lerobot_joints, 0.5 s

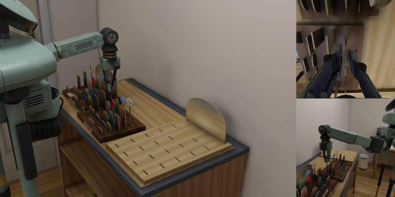R joints -73 104 81 86 76 99 87, 710 261 150, 0 0 -100, 98 -22 0, 14. Torso joints 617. Base. Camera -196 -957 784, 62 66 -42, 73 -68 1
{"j1.pos": -73.1, "j2.pos": 104.4, "j3.pos": 81.4, "j4.pos": 86.4, "j5.pos": 76.1, "j6.pos": 99.4, "j7.pos": 86.9, "grip.pos": 12, "t1.pos": 617.1, "forward.pos": 0.0, "left.pos": 0.0, "turn_left.pos": 0.0}

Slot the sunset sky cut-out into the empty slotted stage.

{"j1.pos": -70.6, "j2.pos": 108.2, "j3.pos": 78.7, "j4.pos": 82.6, "j5.pos": 72.9, "j6.pos": 103.3, "j7.pos": 86.7, "grip.pos": 12, "t1.pos": 617.1, "forward.pos": 0.0, "left.pos": 0.0, "turn_left.pos": 0.0}
